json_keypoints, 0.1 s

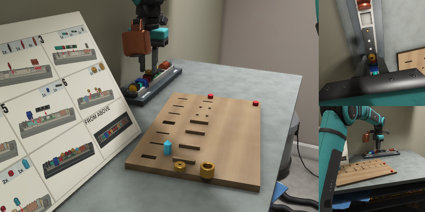R 847 -309 70, 0 0 -100, -93 -38 0, 26. Camera 218 395 358, 58 -71 -40, -77 -64 1
{"arm": {"points": [847.0, -309.4, 189.8, 868.3, -300.4, 69.7, 825.4, -318.0, 69.8]}}

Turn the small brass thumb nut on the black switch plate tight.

{"arm": {"points": [847.1, -309.3, 189.1, 860.4, -290.4, 69.1, 833.0, -327.8, 69.1]}}
